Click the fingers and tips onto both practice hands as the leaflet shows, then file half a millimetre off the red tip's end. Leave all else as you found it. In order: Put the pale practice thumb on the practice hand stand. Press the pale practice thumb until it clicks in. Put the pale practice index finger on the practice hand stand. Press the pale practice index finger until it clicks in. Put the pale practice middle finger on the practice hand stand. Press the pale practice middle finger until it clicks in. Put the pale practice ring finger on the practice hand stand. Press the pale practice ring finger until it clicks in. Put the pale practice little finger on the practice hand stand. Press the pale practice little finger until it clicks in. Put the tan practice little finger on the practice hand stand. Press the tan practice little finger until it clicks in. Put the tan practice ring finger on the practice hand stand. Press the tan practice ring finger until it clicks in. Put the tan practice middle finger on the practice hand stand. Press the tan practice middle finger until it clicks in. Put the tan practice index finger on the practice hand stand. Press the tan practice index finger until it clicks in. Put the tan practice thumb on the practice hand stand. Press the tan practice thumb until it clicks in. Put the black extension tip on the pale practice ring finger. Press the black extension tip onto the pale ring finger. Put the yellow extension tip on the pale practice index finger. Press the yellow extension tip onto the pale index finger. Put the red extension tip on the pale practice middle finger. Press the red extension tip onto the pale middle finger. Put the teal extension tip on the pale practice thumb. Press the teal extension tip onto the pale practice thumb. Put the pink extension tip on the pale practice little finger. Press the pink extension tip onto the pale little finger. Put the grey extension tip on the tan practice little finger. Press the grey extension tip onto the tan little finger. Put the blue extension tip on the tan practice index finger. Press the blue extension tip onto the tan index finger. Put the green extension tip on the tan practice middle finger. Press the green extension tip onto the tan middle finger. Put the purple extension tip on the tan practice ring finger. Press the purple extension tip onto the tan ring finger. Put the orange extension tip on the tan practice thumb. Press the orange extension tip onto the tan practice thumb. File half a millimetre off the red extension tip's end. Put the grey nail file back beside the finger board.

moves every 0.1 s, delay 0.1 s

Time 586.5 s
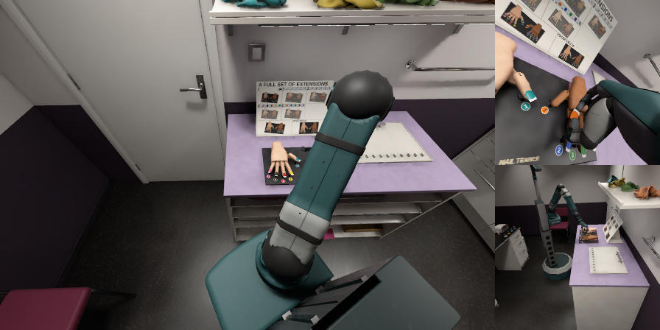C552 R581676396503600498546500589009t518529606i518563608m506544569e544551325 E471552

R499500500 B500500492
hold
hold
hold
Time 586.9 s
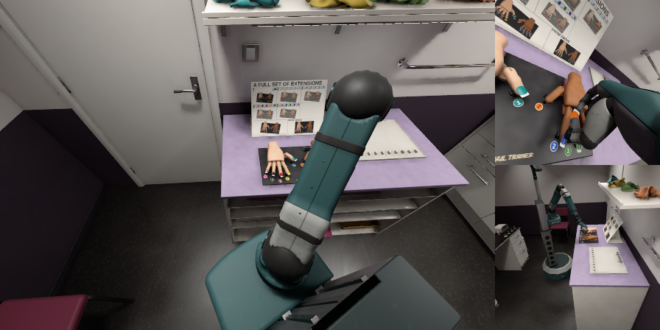C552 R581676396503600499545500589009t518529606i518563608m506544569e545551325 E471552

R499500502496495498500
R498501504492489497500
R497502507486481495500
R495503509481473493500
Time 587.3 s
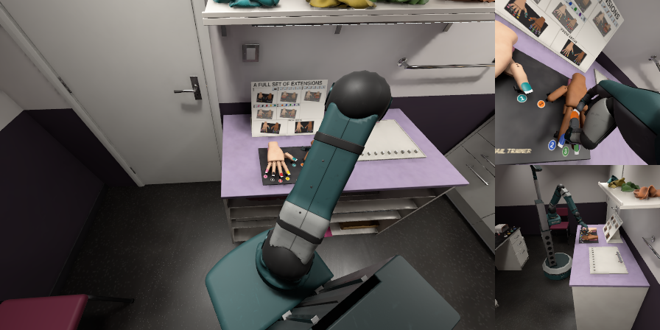C552 R581676397509599488531509595009t518529606i518563608m506544569e545552327 E471552

R494503510479467493500
R494502510478464494500
R494502509478462495500
R494502508479461497500
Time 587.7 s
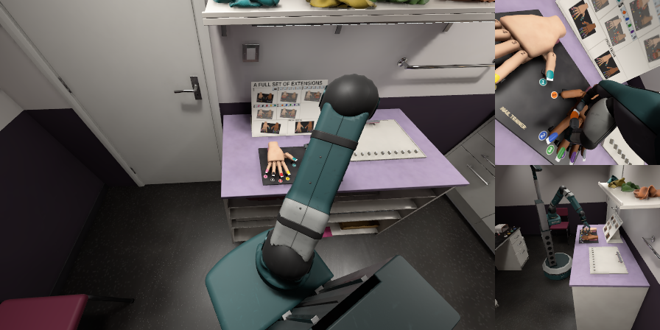C552 R579677400530590467482539590009t518529606i518563608m506544569e545558334 E471552

R495502506480460499500
R496501505481460501500
R496501505482460503500
R496501504483459505500
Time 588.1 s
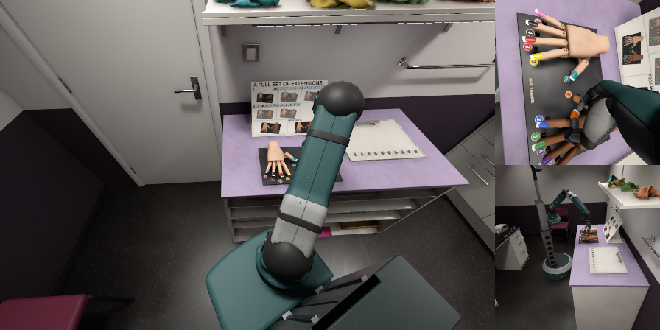C552 R578677402548581467442558557009t518529606i518563608m506544569e545563340 E471552

R497500504484459508500
R497500503484460510500
R497500503485461512500
R497500504486462514500
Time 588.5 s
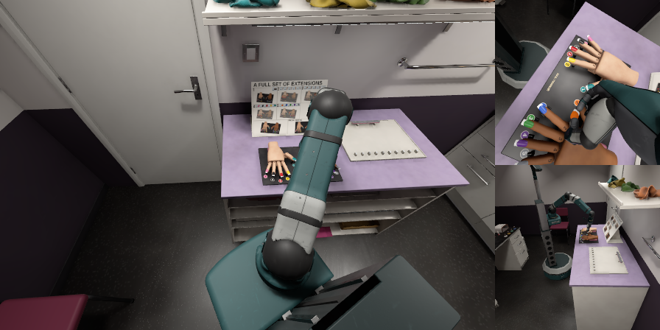C552 R577677404554581479417555498009t518529606i518563608m506544569e545572347 E471552

R498500504487463517500
R498501504488464519500
R497504506489465521500
R495507509490467523500
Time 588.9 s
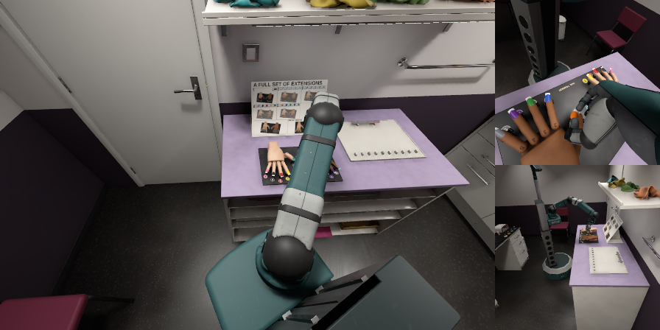C552 R576678406539591490422528444009t518529606i518563608m506544569e547584354 E471552

R495512510491471522500
R495515510493477519500
R496514507496485513500
R498510504498492507500
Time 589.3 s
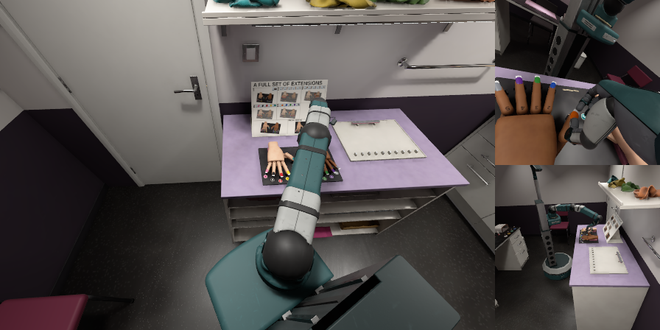C552 R573683410514599490446499416009t518529606i518563608m506544569e549607360 E471552

R499505502499497503500
hold
hold
hold
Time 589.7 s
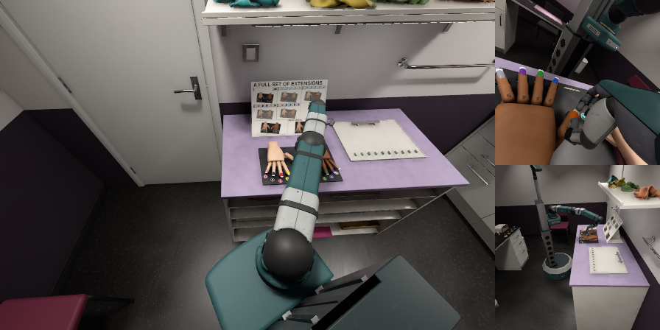C552 R573685411510599489450495413009t518529606i518563608m506544569e549617361 E471552

hold
R500501500
hold
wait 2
R499500498
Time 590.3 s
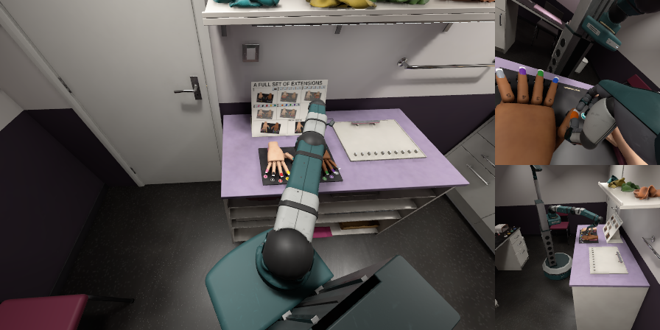C552 R573685411510599489450495413009t518529606i518563608m506544569e549617361 E471552

R498501496
R497501495i500498499
R496501494m500500501
R496501494
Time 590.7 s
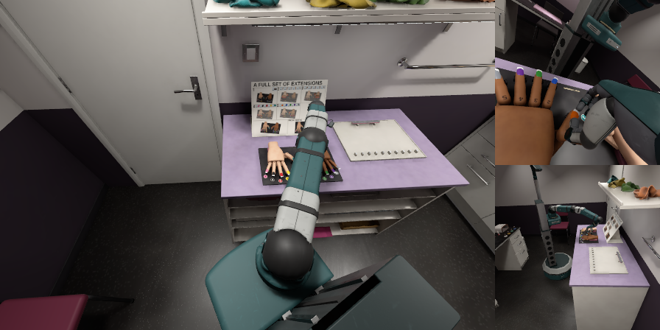C552 R572686409510599489450495413009t518529606i518563608m506544569e548612361 E471552

R496501494500499500500
R497501494t499500500
R498501495
R499501497500500500500
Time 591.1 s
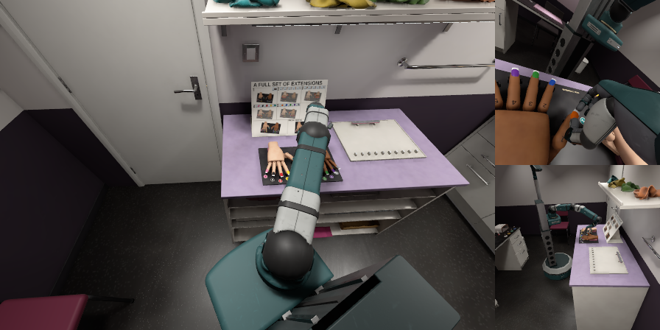C552 R570686407510599489451495413009t517529606i518562608m506544570e548606360 E471552

hold
R500500500m500500501
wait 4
Ri500499500
Ri500499500
Rt500498500i500502500
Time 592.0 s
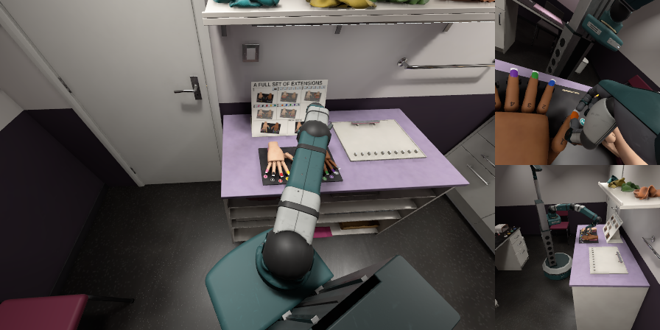C552 R570686406510599489451496413009t517529606i518562608m506544571e548604360 E471552

Rt500495502i500505500
Rt499495501
Rt499496500
Rt499496500
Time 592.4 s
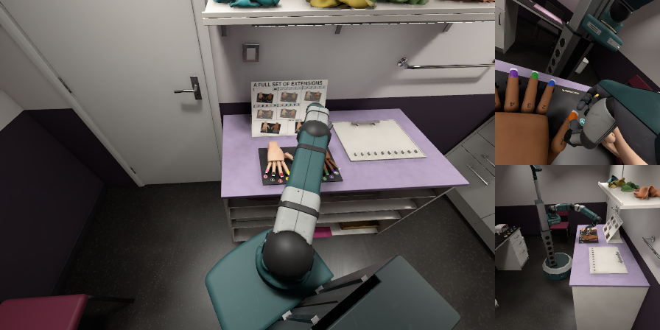C552 R570686407510599489451496413015t517526607i518567608m506544571e548604360 E471552

Rt500497500
Rt500497500
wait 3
R500498500t500498501
R500496501
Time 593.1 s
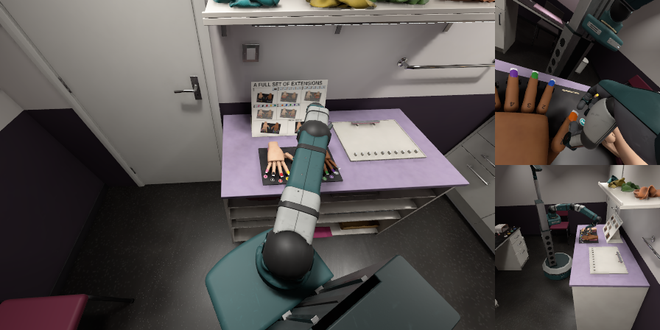C552 R570686407510599489451496413018t517523605i518567608m506544571e548604360 E471552

R499491502t500501501i499502500
R498488504t500503500m500500502
R498489505500499500500i499501499
R498492504m500500502
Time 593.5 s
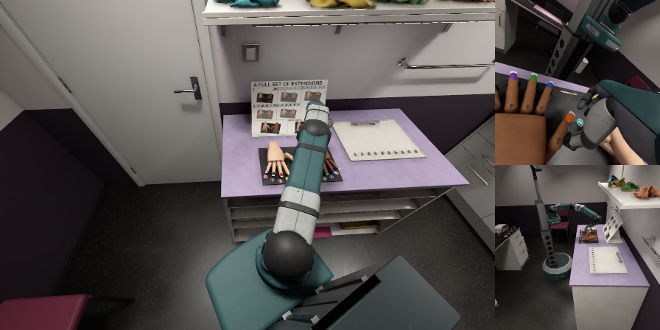C552 R570683408510599489451496413018t516523607i517569608m506544572e547603360 E471552

R499495502
Rm500500501
R500500500
hold
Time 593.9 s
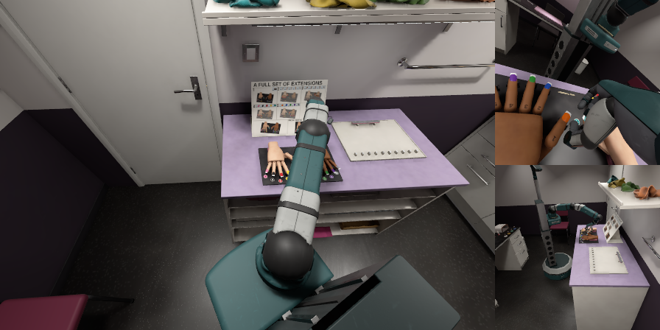C552 R569680409510599490452496413017t517525606i517569607m506544574e547604360 E471552

hold
hold
R499502496498501500500
R499504492496502500500
R498507487494503499500
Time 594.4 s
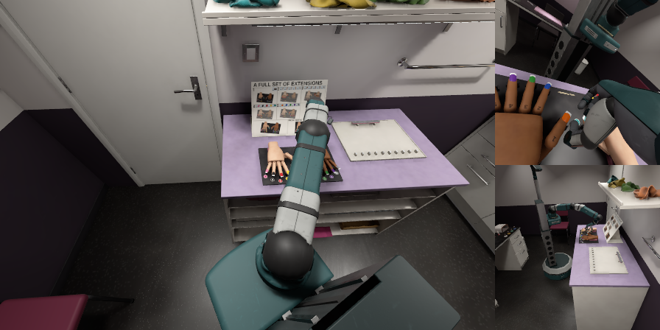C552 R569681408510599488451495413017t516525606i517569607m506544574e547604360 E471552

R497509484493504499500
R497511487494503499500
R498513491496502499500
R499512496498501500500
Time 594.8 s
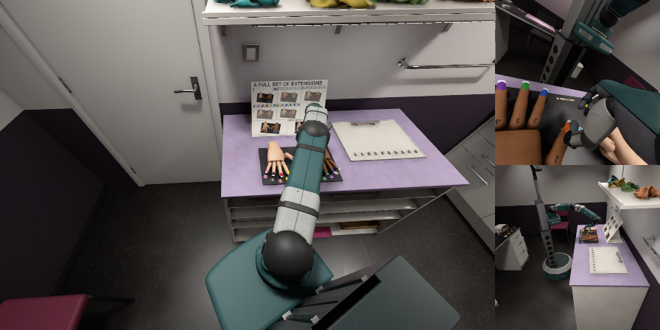C552 R568684402511597479447488416017t516525606i517569607m506544574e547605361 E471552

R500512498
R501515499
R501518498
R502519498
